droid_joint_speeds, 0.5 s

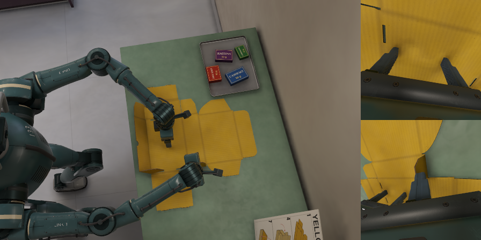R joints 91 5 -79 32 97 -79 21, 666 -47 880, 15 36 -92, 12 -93 -35, 0. L joints 95 20 -100 69 97 -84 50, 563 111 815, 1 0 -100, 3 -100 0, 90. Torso joints 251. Base. Camera 603 -391 2215, 1 37 -93, 100 -7 -2

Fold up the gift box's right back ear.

[-0.12, -0.20, 0.08, -0.21, 0.01, 0.13, -0.09, 1.00, 0.00, 0.00, 0.00, 0.01, 0.00, 0.00, 0.00, 0.18, 0.000, 0.000, 0.000, 0.000]
